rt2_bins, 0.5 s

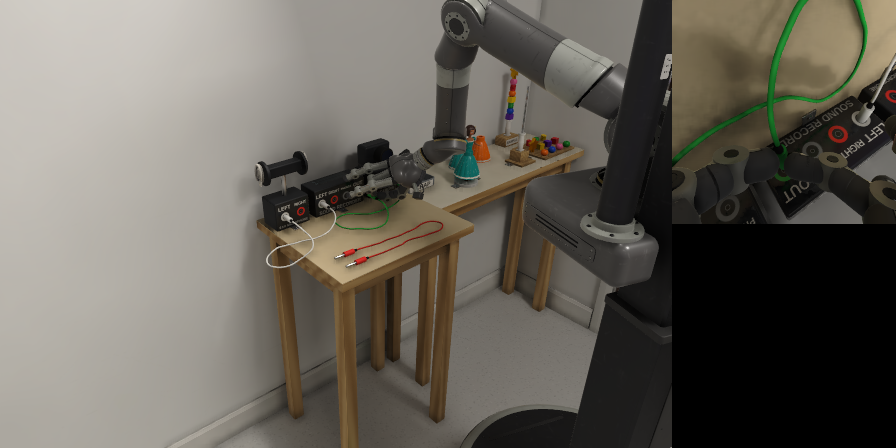R 673 277 51, 45 59 -67, -20 80 57, 3, tips 0 -16 160, 30 95 177, 0 10 159, -30 95 176. Camera -629 768 703, 85 -24 -47, -29 -96 -4

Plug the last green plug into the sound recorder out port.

0 144 136 122 132 124 135 255 128 128 128 128 128 128 128 128 128 128 128 128
